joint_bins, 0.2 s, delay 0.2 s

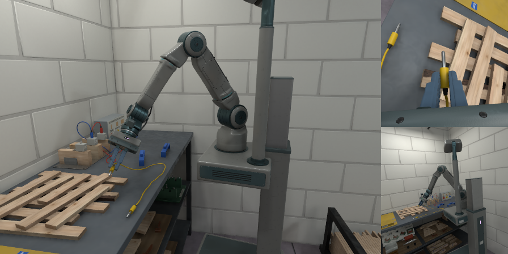R joints -49 30 -7 116 93 29 15, 405 456 120, 8 67 -73, 80 39 45, 12. Torso joints 539. Base. Camera -122 1143 467, 32 -92 -24, -95 -32 0

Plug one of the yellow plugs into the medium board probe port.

136 123 121 124 122 123 81 0 128 128 128 128
